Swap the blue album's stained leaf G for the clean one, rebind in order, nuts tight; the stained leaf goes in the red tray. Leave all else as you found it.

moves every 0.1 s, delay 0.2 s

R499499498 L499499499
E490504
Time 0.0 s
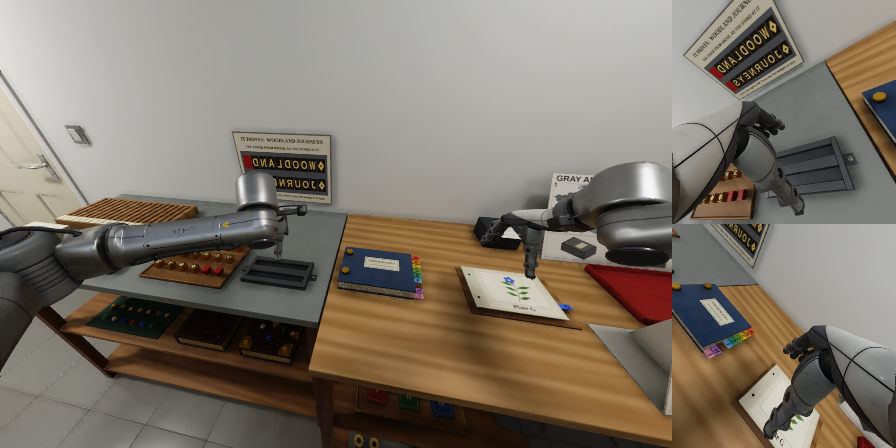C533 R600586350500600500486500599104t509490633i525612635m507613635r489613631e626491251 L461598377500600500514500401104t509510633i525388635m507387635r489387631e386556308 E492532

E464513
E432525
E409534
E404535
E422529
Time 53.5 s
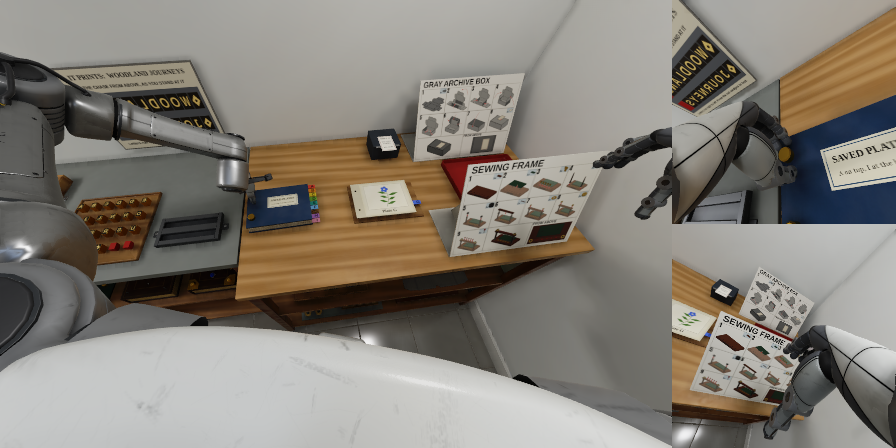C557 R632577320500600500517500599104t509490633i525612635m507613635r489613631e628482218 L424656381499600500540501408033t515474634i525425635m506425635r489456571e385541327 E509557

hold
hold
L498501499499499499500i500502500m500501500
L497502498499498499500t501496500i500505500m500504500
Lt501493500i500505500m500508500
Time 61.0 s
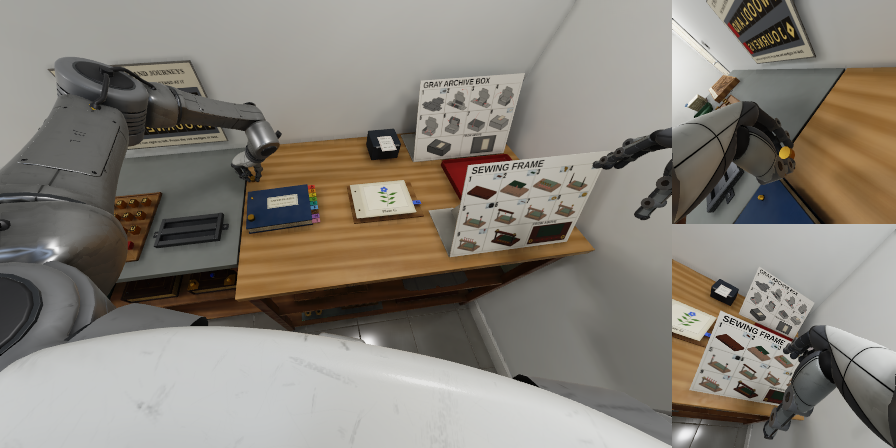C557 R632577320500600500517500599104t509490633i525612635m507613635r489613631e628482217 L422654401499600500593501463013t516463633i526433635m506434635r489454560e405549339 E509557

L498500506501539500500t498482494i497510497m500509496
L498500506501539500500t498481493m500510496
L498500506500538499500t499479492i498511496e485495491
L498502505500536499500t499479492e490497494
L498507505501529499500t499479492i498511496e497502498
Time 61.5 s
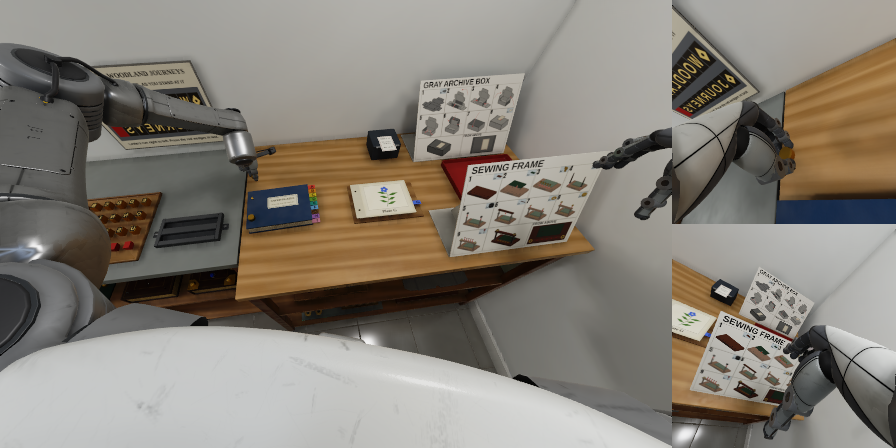C557 R632577320500600500517500599104t509490633i525612635m507613635r489613631e628482217 L422655405498600500544501410014t516463633i526433635m506434635r489454560e394544333 E509557

L498514504500519499500t499479492
L498520502500509499500t499479492m500511495
L499521500t499478492
L499518499t499478492i498512496
L500511499t499478492
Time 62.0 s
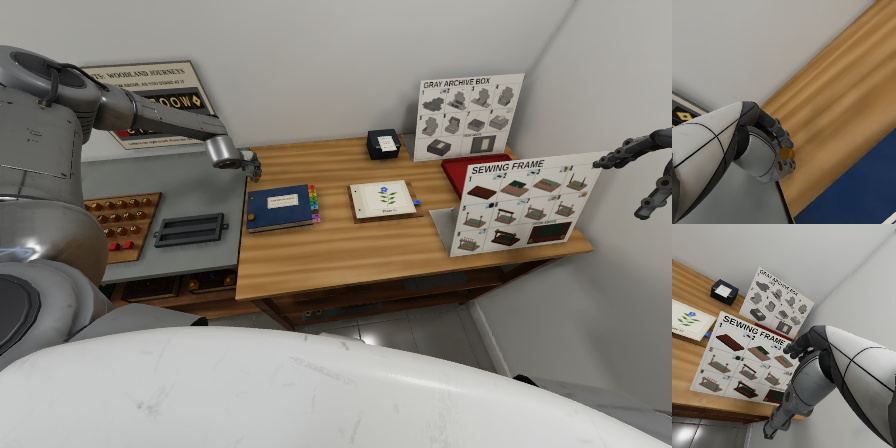C557 R632577320500600500517500599104t509490633i525612635m507613635r489613631e628482217 L422662407499600500499500400013t516463633i526434635m506434635r489454560e393547332 E509557

L500505499t499478492
Lt498478492i497511496
Lt498479492
Lt498479492
Lt499484495i498508498m500508497
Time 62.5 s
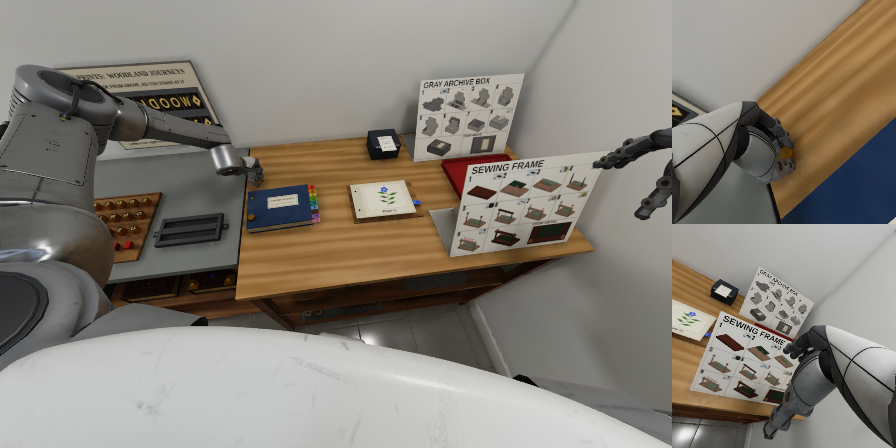C557 R632577320500600500517500599104t509490633i525612635m507613635r489613631e628482218 L422667407499600500499500400013t516463633i527434635m507434635r489454560e393550333 E509557

Lt499494498i500503499m500503499
Lt500501500i500499500m500499500
hold
Li500499500m500499500
Lt500501500i500499500m500499500
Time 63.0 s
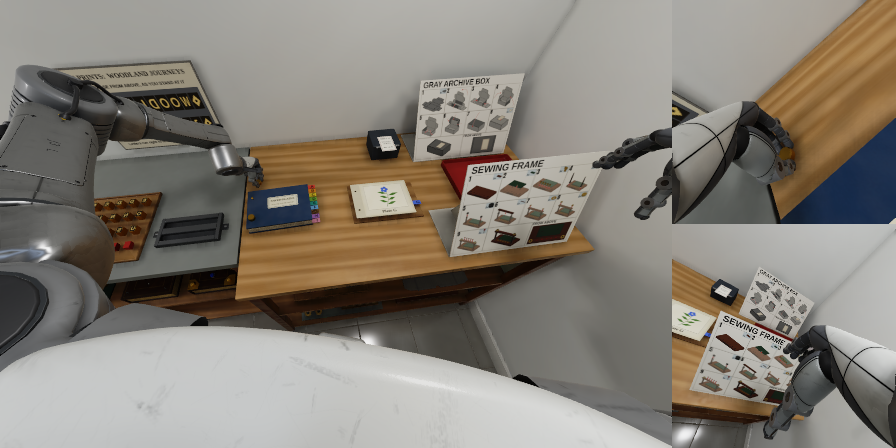C557 R632577320500600500517500599104t509490633i525612635m507613635r489613631e628482218 L422666407499600500500500400016t516465634i527433635m506433635r489454560e393550333 E509557

Lt500503500i500496500m500497500
Lt499508500i500492500m500493500r500501503
Lt498513500i500487500m500488500r500501506
Lt498514500i499487500r500501507
Lt498512500i498489500r500501506
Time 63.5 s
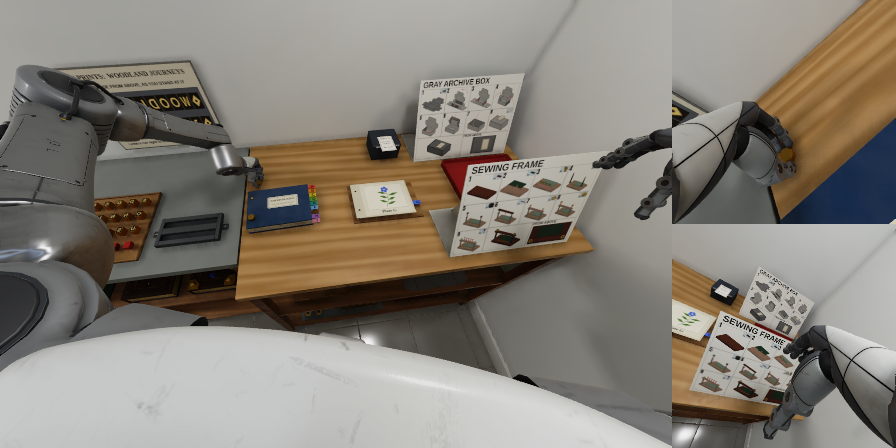C557 R632577320500600500517500599104t509490633i525612635m507613635r489613631e628482218 L422667407499600500500500400025t515469633i526428635m506427635r489454561e393550333 E509557

Lt499508500r500501505
L499499498t500500501r500501504
L499491498t501496501i501503501m500501501
L500482498500501499500t501495501
L501474496m500502500
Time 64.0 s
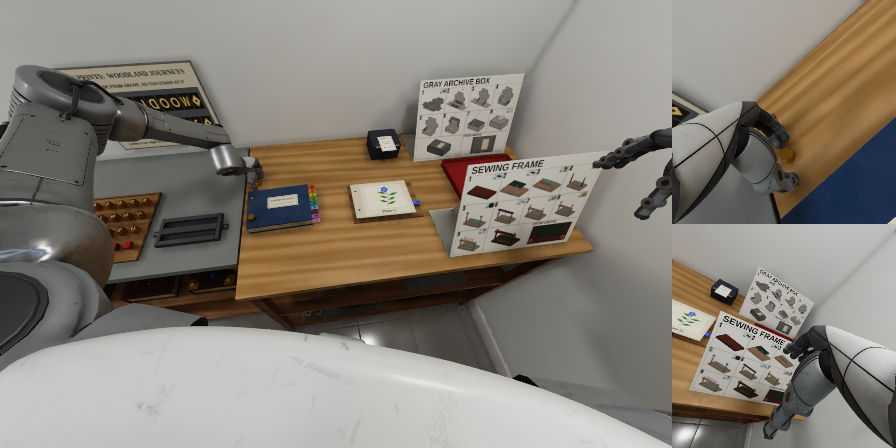C557 R632577320500600500517500599104t509490633i525612635m507613635r489613631e628482217 L421666407499600500500500400049t513482634i524415635m506419635r489456571e393550333 E509557

L501471494500501500500t500495499i500502500m500503499
L501475487500502500500t500499500i500503500m500500499
L502483480500504500500i500502500
L503490473500506500500m500499500
L503496468499507500500
